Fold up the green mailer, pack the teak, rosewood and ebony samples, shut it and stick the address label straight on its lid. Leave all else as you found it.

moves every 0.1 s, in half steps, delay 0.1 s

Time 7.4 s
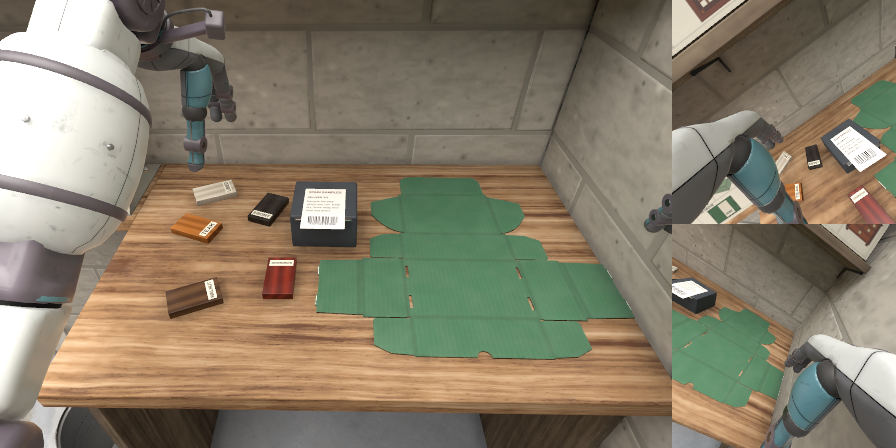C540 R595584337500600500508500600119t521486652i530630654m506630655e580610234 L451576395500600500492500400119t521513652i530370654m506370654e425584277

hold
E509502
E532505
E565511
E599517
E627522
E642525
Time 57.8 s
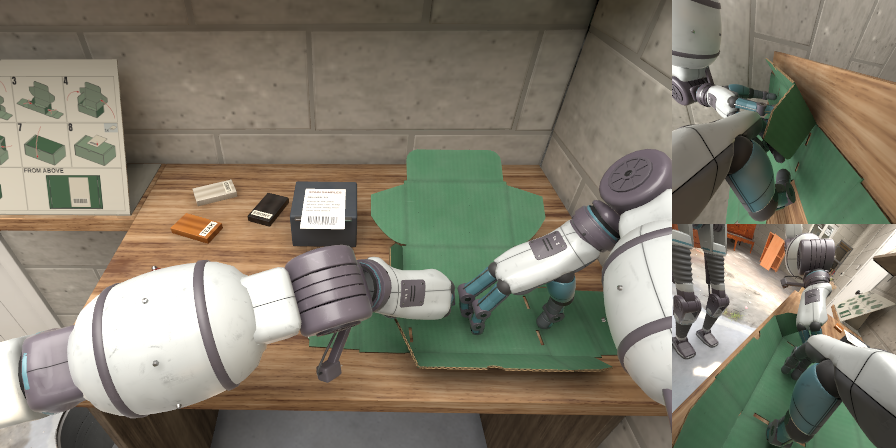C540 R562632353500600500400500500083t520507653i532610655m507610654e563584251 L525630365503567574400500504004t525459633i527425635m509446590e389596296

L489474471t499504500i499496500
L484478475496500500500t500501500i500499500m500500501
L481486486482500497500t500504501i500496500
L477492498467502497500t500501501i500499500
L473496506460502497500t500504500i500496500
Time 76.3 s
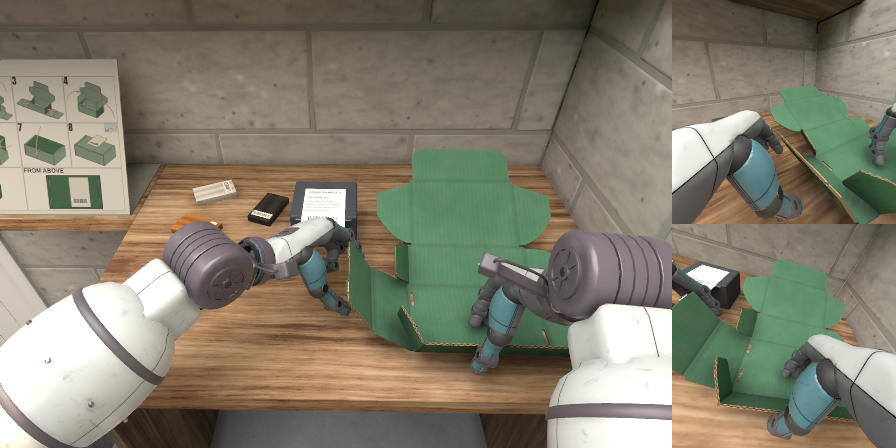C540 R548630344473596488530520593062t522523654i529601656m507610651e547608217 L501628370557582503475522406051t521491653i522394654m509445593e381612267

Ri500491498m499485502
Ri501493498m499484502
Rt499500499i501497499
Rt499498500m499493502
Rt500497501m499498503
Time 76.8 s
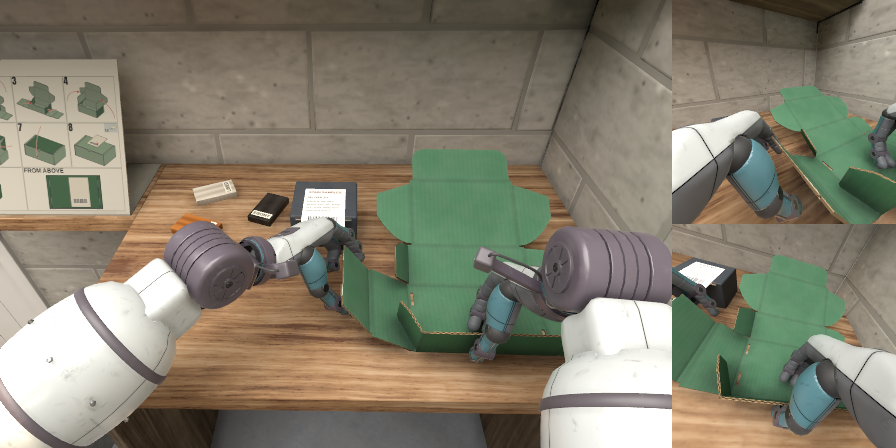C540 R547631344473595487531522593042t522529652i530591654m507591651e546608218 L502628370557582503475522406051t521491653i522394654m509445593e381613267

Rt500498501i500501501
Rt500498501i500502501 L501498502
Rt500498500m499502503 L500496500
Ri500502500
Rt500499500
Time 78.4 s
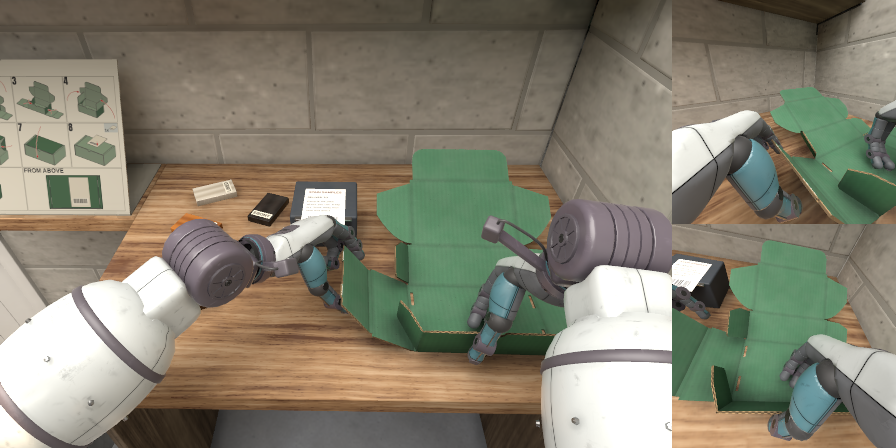C540 R548630346464591478535535587057t521515653i530594654m506590652e546606225 L502627370557582504475522406051t521491653i522394654m509445593e381612267

R502516511483508511500t501502500i500510501m499519505
R502516511484508512500t501499500i500514500m499525504
R502518511486508511500t501499500i500515500m499527504
R500520507t501498500i500515499m499529503
R500522507492502505500i500515499m499530503
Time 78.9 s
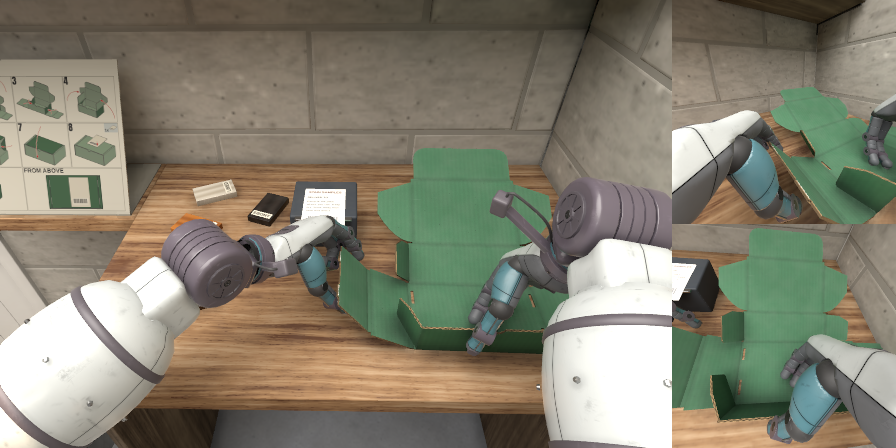C540 R548628347456585472538546580064t521512653i529600654m506593653e546604233 L501627370557582504475522406051t521491653i522394654m509445593e381612267

Rm499532502
R500524504t502501500i500513500m499533502
Rt502502500m500534502
Ri501513500m500535502
Rt502503500i501512500m499536502
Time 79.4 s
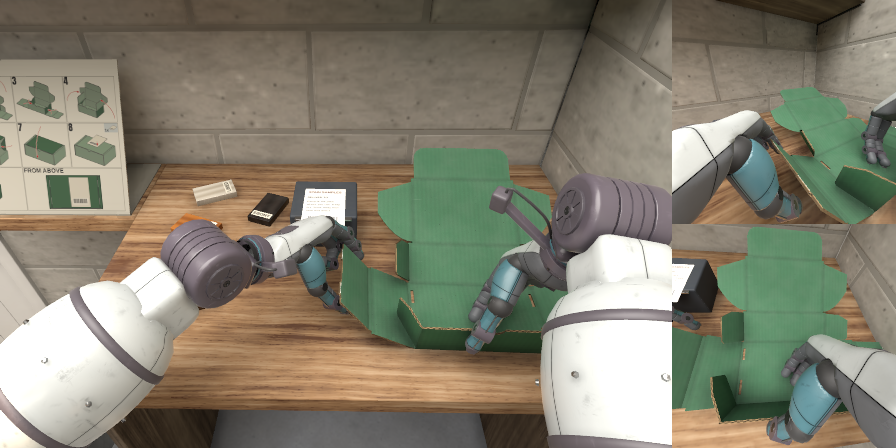C540 R547628347456585472539546580068t521512653i530604654m506597653e546604233 L501627370557582504475522406051t521491653i522394654m509445593e381612267

Rm499536501
Ri500510500m499536501 L504506507
Ri500509500m499536501 L505508508
Rt501503500i500508499m498536500
Ri500507500m498537500 L505506508
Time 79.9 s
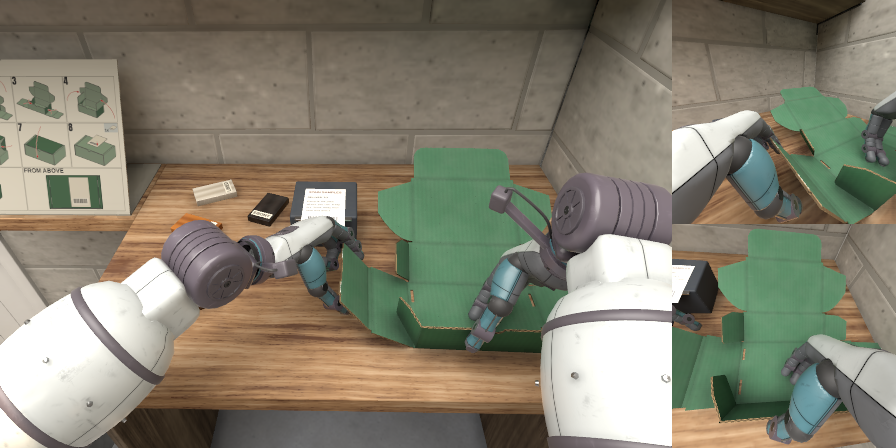C540 R547627347456586472539546580069t522513653i530606655m506599654e546604233 L501627370557582504475522406051t521491653i522394654m509445593e381612267

Rt501503501i500506500
Rm498538500
R502528503494498506500t500502500i500504500m499521502
R499520503498498504500t500500499i500497500m499507502
R497510499502498499500t500499500i500496500m500501501
R495502496503498498500t500499500i500496500m500500501
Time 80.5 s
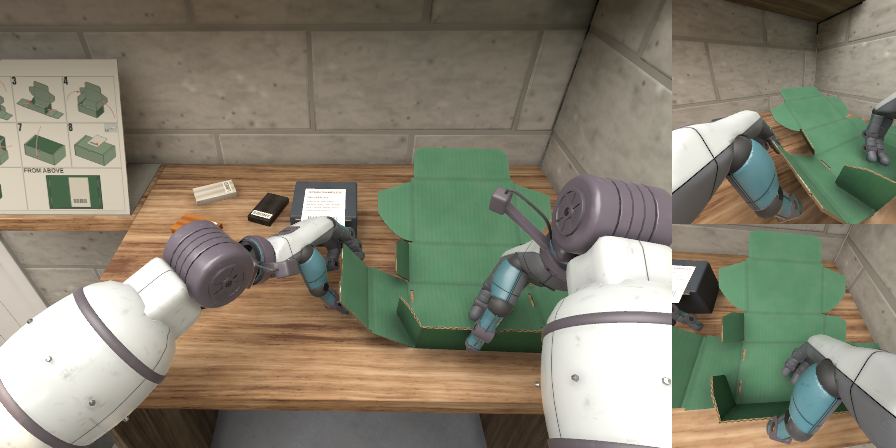C540 R548628347458587474539544581069t521511653i530604655m506598654e546605232 L502628371557582503475522406051t521491653i522394654m509445593e381613267

R493494493504496500500i500496500m500499501
R494494490i500495500m500497500
R496498490i500495500m500496500
R496506490499498503500i500495500m500496500
R497508492499496503500i500495500m500496500 Li500500501
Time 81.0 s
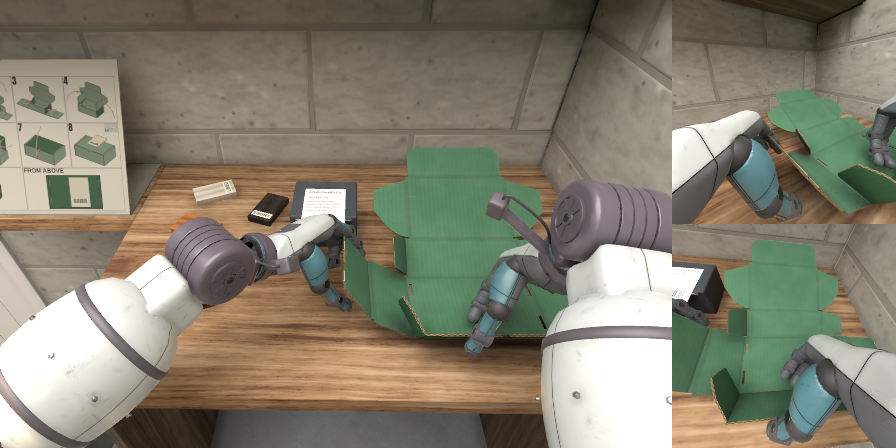C540 R546626346458588475537541583064t521511653i530597655m506594654e546605229 L502627371557582504475522406051t521491653i522394654m509445593e381612267

R496508490499496503500i500494500m500497500
R498506489499498503500t501505500i500498500m499500500
R497506488499498503500t501515499i500493498m500497499
R497504488t502525497i500488497m500493498
R496504479t502527496i500486496m500491497
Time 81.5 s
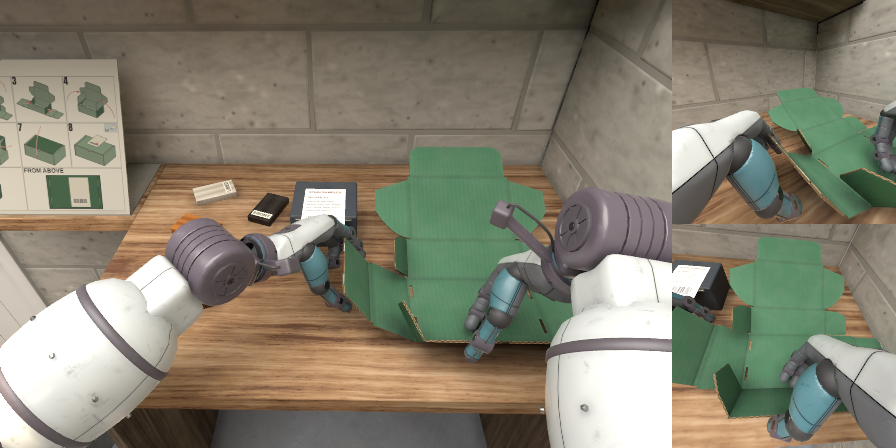C540 R546627343457587475534541584046t522522653i530586653m506592654e546606227 L502627371557582503475522406051t521491653i521393655m509445593e381612267

R497504469i500491498
R496506460498500501500t501517497i500489499m500486498
R496504460500500500500t500508499i500494500m500490499
R495506470508494495500t500499500i500501500m500498500
R494508480519488488500t500499500i500502499
